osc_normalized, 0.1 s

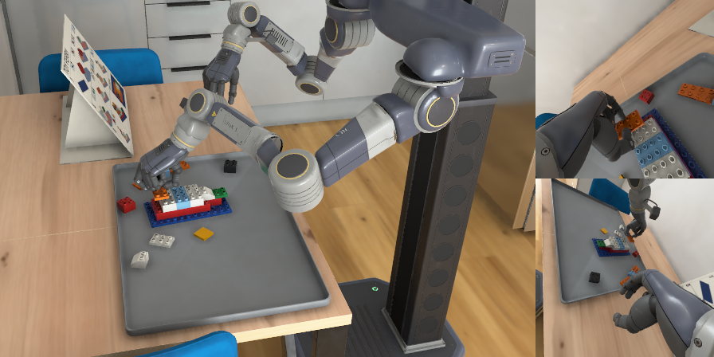R 382 -290 141, 0 0 -100, 70 71 0, 36, tips 15 21 124, 23 73 126, 6 72 126, -10 40 66, -21 39 60. L 590 -5 79, 1 0 -100, -100 -5 -1, 8, tips 17 -30 107, 18 -62 108, 6 -45 62, -10 -43 55, -22 -42 50. Base. Camera 663 1242 907, -21 -81 -54, -97 24 2

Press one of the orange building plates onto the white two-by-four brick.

[0.000, 0.000, 0.000, 0.000, 0.000, 0.000, 0.24, 0.000, 0.000, 0.000, 0.000, 0.000, 0.000, 0.000, 0.000, 0.000, 0.000, 0.000, 0.000, 0.000, 0.000, 0.000, -0.019, -0.020, -0.039, 0.000, 0.000, 0.000, 1.00, 0.000, 0.000, 0.000, 0.000, 0.000, 0.000, 0.000, 0.000, 0.000, 0.000, 0.000, 0.000, 0.000, 0.000, 0.000, 0.000, 0.000, 0.000]
